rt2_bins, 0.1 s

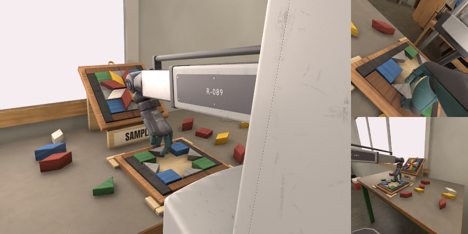R 595 37 880, 13 1 -99, -93 -34 -12, 34, tips 15 20 122, 25 70 123, 6 68 123, -7 28 65, -17 31 57. Base. Camera -146 326 1281, 85 -39 -34, -40 -91 5

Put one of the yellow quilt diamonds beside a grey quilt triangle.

0 129 126 135 128 129 131 110 128 126 128 128 131 128 128 130 128 128 129 130 128 128 130 128 128 128
